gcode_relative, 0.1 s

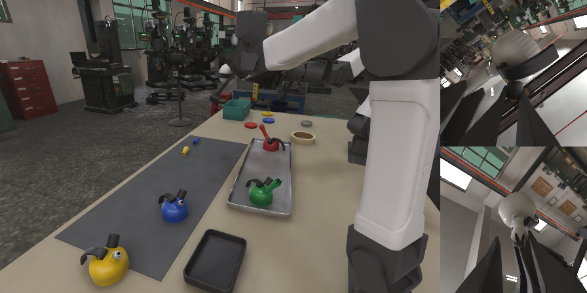R 425 -123 269, 94 33 10, -14 65 -75, 36. L 467 -78 294, 38 -93 -1, 65 26 72, 18. Camera 178 583 363, 41 -81 -43, -89 -46 1

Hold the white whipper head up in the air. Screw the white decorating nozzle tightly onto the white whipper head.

T1 G91 G1 X0.2 Y-2.4 Z-1.7 A-4.2 B-1.0 C-0.7 S36.1
T2 G91 G1 X0.0 Y0.1 Z0.0 A0.0 B0.0 C0.0 S7.6
